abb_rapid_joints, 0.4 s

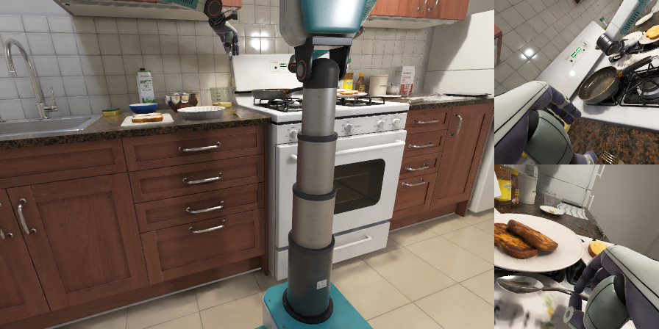R joints 68 30 -94 52 37 -91 150, 620 -407 985, 30 -28 -91, -34 -92 18, 0, tips 18 38 104, 20 54 103, 6 33 76, -8 29 70, -17 31 61. L joints 72 72 -85 136 44 -37 42, 429 131 1168, 24 -20 -95, -73 61 -31, 50, tips 15 -15 122, 21 -80 123, 4 -80 122, -12 -81 119, -28 -82 106. Torso joints 592. Camera -666 468 1075, 89 -31 -32, -34 -94 -3
T_ROB_R: MoveAbsJ [67.8,30.0,-94.0,52.0,36.7,-90.6,150.2], vmax, fine, tool0;
T_ROB_R: g_MoveTo 0.0;
T_ROB_R: Set_thumb [18.1,38.2,103.6];
T_ROB_R: Set_index [19.9,54.4,103.4];
T_ROB_R: Set_middle [6.4,33.0,75.8];
T_ROB_R: Set_ring [-8.1,29.1,69.7];
T_ROB_R: Set_little [-17.1,30.7,61.5];
T_ROB_L: MoveAbsJ [72.5,72.4,-85.4,135.8,44.2,-37.4,41.8], vmax, fine, tool0;
T_ROB_L: g_MoveTo 50.3;
T_ROB_L: Set_thumb [14.9,-15.2,122.4];
T_ROB_L: Set_index [20.8,-80.4,123.0];
T_ROB_L: Set_middle [3.9,-80.5,122.4];
T_ROB_L: Set_ring [-12.4,-80.8,119.0];
T_ROB_L: Set_little [-27.6,-82.5,106.2];
Set_torso [592.2];

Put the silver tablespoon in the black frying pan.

T_ROB_R: MoveAbsJ [71.2,29.8,-92.4,55.6,36.9,-95.8,148.5], vmax, fine, tool0;
T_ROB_R: g_MoveTo 0.3;
T_ROB_R: Set_thumb [18.2,39.9,102.1];
T_ROB_R: Set_index [20.7,49.5,100.1];
T_ROB_R: Set_middle [6.4,33.0,76.8];
T_ROB_R: Set_ring [-8.3,28.4,68.4];
T_ROB_R: Set_little [-16.6,31.0,62.3];
T_ROB_L: MoveAbsJ [72.4,72.5,-85.3,135.9,44.1,-37.4,41.9], vmax, fine, tool0;
T_ROB_L: g_MoveTo 50.8;
T_ROB_L: Set_thumb [15.0,-15.0,121.9];
T_ROB_L: Set_index [20.9,-80.8,123.0];
T_ROB_L: Set_middle [4.0,-80.0,122.4];
T_ROB_L: Set_ring [-12.4,-81.2,119.0];
T_ROB_L: Set_little [-27.4,-82.9,106.4];
